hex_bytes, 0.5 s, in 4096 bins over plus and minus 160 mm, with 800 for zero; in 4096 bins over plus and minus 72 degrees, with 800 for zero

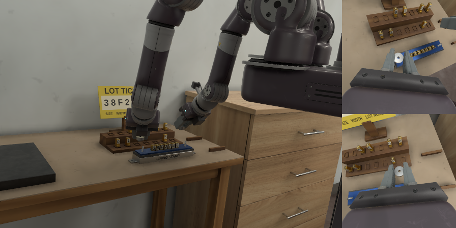R 65 269 1108, -41 67 62, 83 -1 55, 25. L -72 275 947, -8 66 74, 99 0 11, 25. Base. Camera 1147, 2 21 98, 100 -10 0

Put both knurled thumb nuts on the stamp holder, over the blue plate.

5D17416D98438077CAD0A7A085F8627FB7F9812D05800800800
